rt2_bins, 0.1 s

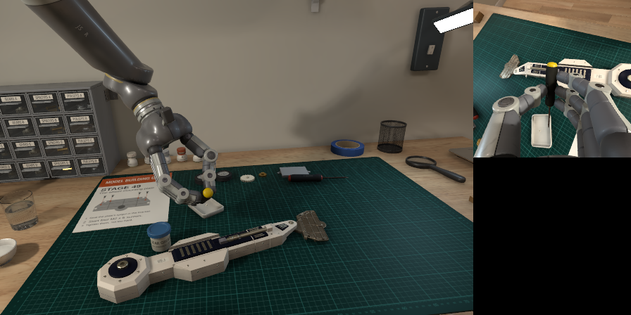R 659 105 114, 2 -64 -77, -91 30 -28, 13, tips 0 -21 176, 30 16 178, 0 15 178, -30 16 178. Camera 301 -308 396, 70 61 -37, 64 -77 -4

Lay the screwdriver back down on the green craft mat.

0 128 128 128 128 128 128 254 128 128 128 128 128 128 128 128 128 128 128 128
